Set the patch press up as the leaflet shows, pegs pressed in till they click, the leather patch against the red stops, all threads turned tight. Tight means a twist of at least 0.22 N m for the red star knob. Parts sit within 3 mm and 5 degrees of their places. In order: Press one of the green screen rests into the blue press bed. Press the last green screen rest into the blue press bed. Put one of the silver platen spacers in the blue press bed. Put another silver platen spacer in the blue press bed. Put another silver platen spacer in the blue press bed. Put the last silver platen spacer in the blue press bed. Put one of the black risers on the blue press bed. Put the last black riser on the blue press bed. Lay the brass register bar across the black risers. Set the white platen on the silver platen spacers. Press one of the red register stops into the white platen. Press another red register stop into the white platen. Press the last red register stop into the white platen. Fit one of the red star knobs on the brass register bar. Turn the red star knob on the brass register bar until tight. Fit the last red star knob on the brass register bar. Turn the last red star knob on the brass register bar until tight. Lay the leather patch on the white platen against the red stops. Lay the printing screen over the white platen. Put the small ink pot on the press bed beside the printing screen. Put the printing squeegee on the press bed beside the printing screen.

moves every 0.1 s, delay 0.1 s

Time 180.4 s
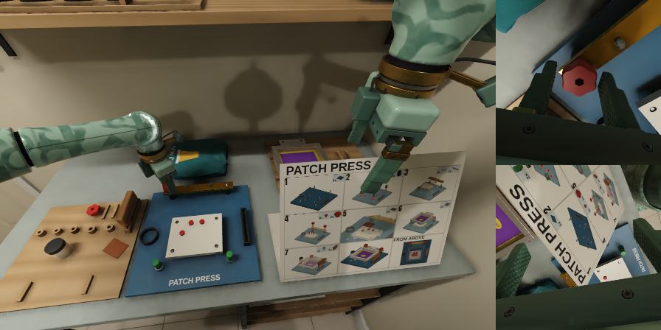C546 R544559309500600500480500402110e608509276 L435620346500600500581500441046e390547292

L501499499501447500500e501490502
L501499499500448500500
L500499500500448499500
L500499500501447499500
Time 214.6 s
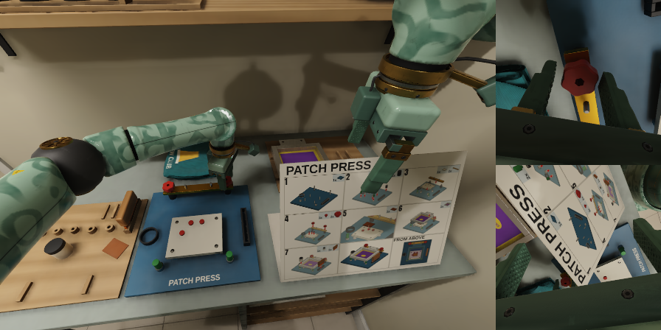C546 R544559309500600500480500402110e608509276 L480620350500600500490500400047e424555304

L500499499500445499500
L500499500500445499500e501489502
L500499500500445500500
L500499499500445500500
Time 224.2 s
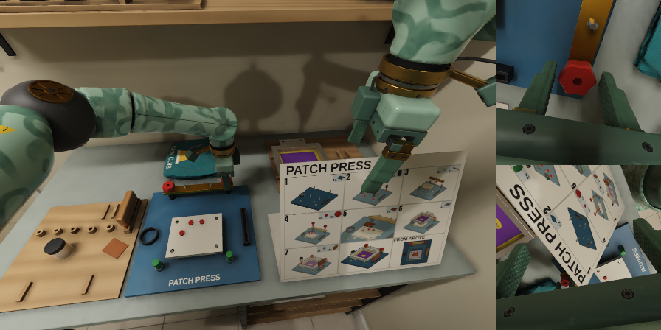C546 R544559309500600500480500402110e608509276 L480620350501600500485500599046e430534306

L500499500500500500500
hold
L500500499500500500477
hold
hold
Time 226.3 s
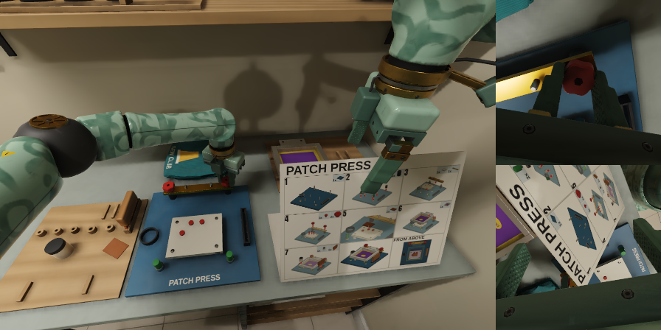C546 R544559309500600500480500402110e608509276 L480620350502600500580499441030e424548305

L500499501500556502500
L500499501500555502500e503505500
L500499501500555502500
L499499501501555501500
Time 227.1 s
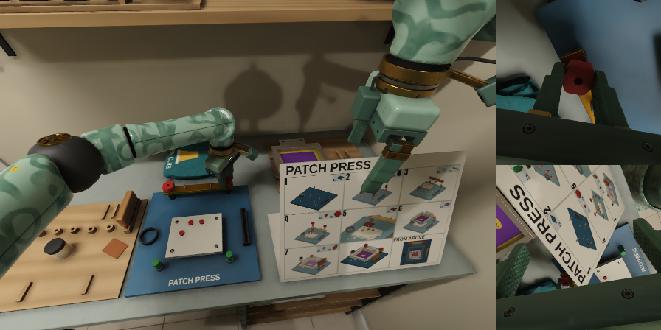C546 R544559309500600500480500402110e608509276 L480620350501600499434500425030e424556304

L500499501500555501500
L499499501500555501500e500504498
L499499501500555501500
L499499501500555501500
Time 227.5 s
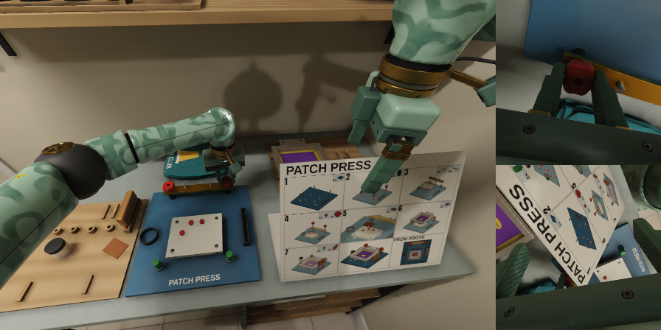C546 R544559309500600500480500402110e608509276 L480620350501600500400501498030e424559304

L499499501500555501500
L499499500500555501500
L499499500500555501500
L499499500500554501500
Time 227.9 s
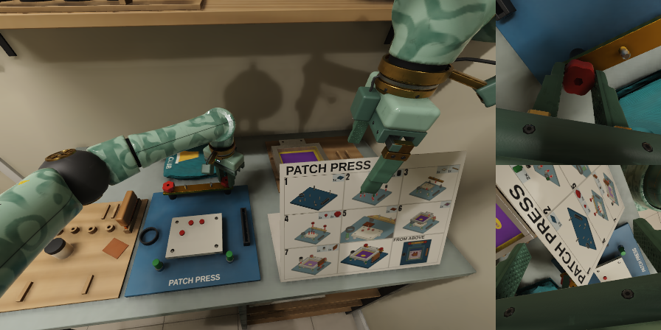C546 R544559309500600500480500402110e608509276 L480620350501600500431501572030e424562302

L499499501500545501500
L499499501501533501516
L499499501501519501500
hold
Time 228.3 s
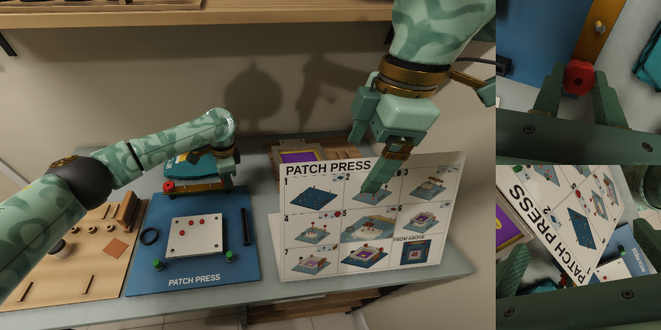C546 R544559309500600500480500402110e608509276 L480620350501600500483500599045e425564302

hold
L501499499500498500500
L501499499500485500500e500495502
L500500499500469500500
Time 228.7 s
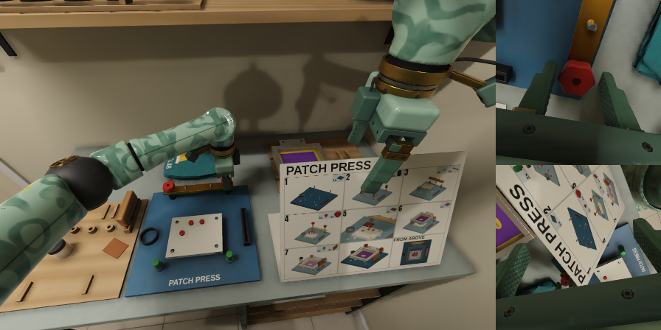C546 R544559309500600500480500402110e608509276 L480620350501600500482500598046e425563302

L499500499500457500500
L500499499501449500500
L500499500501446500500
L500499500500445499500
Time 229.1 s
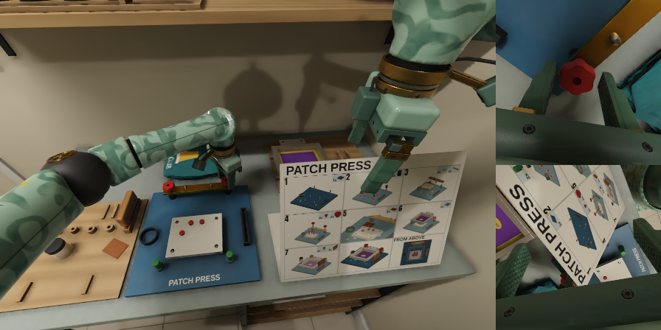C546 R544559309500600500480500402110e608509276 L480620350500600500425500566046e425560303

L500500499500445499500e499491502
L500499499501445500500
L500499499501445500500
L500499500500445499500
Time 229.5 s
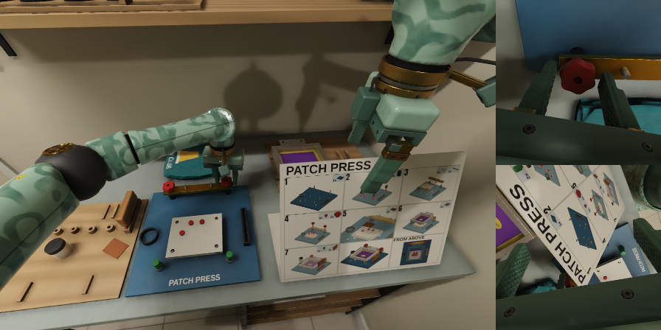C546 R544559309500600500480500402110e608509276 L480620350500600500401500489046e424557304

L500500500500445499500
L500500499500445500500
L500499499500445500500e500491502
L500498500501445500500
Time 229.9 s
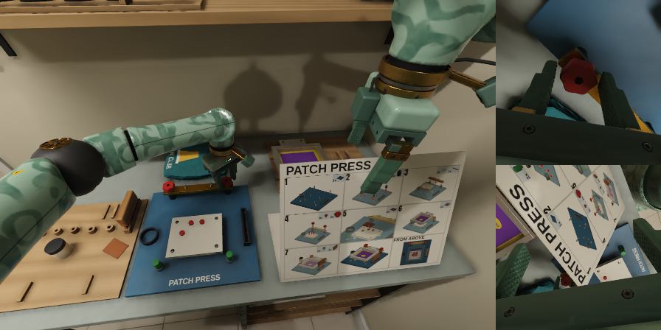C546 R544559309500600500480500402110e608509276 L480621350501600500441500419046e424554304

L500499500501446500500
L501499499500445499500
L500500499500445499500e501489502
L500499500500445500500
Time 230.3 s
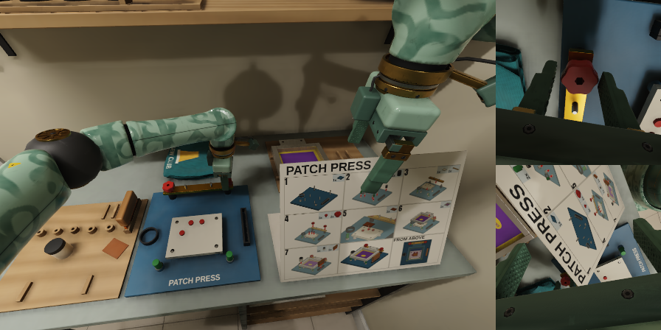C546 R544559309500600500480500402110e608509276 L480620350501600500519500402046e424550305

L500499499500445500500
L500499499501445499500
L499500500501445499500
L500499500500445499500
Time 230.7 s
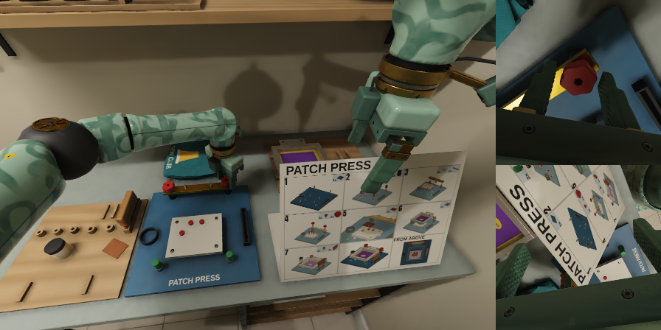C546 R544559309500600500480500402110e608509276 L480620350501600501585500447046e425547306

L500499499500445500500e504488501
L500499499500445500500
L500499499500445499500
L500499500501445499500
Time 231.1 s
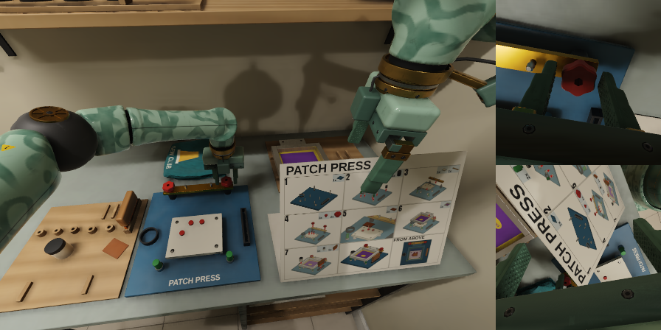C546 R544559309500600500480500402110e608509276 L480620350500600500596500527046e426542306

L500500500500445500500e506488501
L500500499500445500500
L500499499501445500500
L500499499501447499500
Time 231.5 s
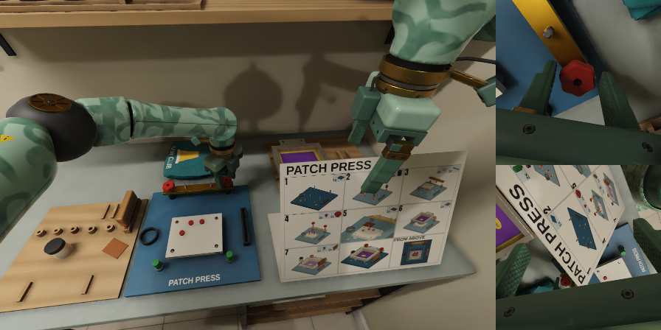C546 R544559309500600500480500402110e608509276 L480620350500600500545500589046e429537306

L500499500500456499500
L500499500500467500500e507491500
L500499500500482500500
hold
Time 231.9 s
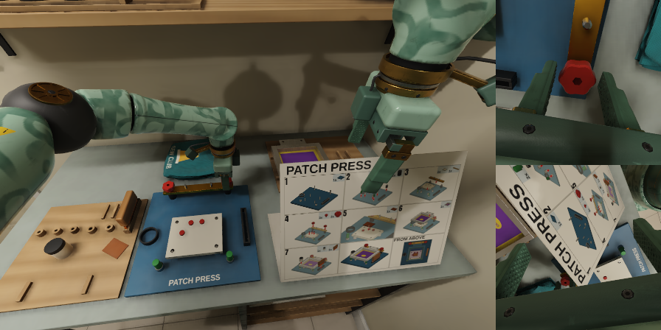C546 R544559309500600500480500402110e608509276 L480620350500600500487500599046e431534306

hold
L500499499500500500477
hold
hold
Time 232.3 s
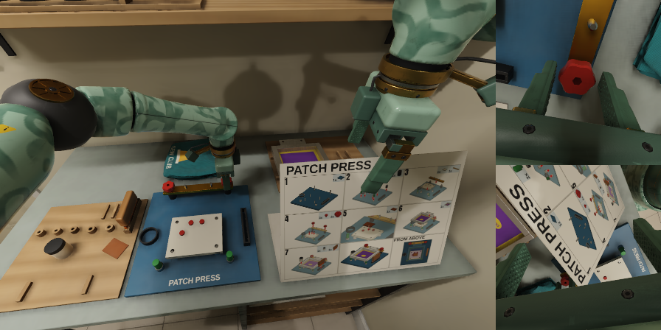C546 R544559309500600500480500402110e608509276 L480620350501600500485500599030e431534306

hold
L500499500501502500500
L500500500500515500500
L500500500500530500490
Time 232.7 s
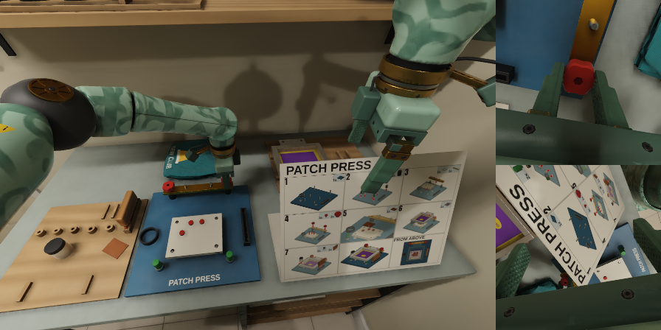C546 R544559309500600500480500402110e608509276 L480620350500600500494500600030e430534306

L500500500500543500500
L500500500500551500500
L500500500500554500500
L500500500500555501500e498509500
